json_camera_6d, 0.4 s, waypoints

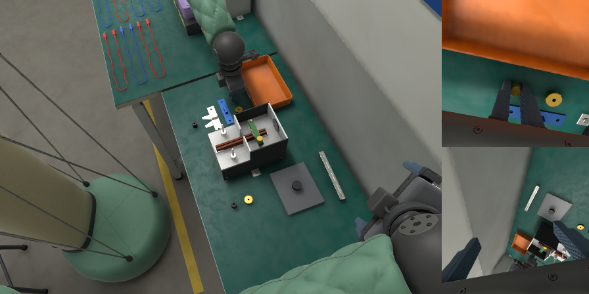R 270 82 503, 26 -14 96, -52 81 26, 110. L 41 -171 1017, 9 46 88, 32 82 -47, 15. Base. Camera 836, -10 -46 -88
{"right": {"position": [0.270, 0.082, 0.503], "rotation": [0.811, 0.568, -0.137, -0.523, 0.811, 0.262], "gripper": 0.110}, "left": {"position": [0.041, -0.171, 1.017], "rotation": [0.942, -0.327, 0.073, 0.322, 0.824, -0.467], "gripper": 0.015}, "base": [0.000, 0.000, 0.000]}

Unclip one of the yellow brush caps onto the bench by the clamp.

{"right": {"position": [0.270, 0.082, 0.503], "rotation": [0.811, 0.568, -0.136, -0.524, 0.810, 0.263], "gripper": 0.110}, "left": {"position": [0.041, -0.171, 1.018], "rotation": [0.942, -0.327, 0.073, 0.322, 0.823, -0.468], "gripper": 0.026}, "base": [0.000, 0.000, 0.000]}
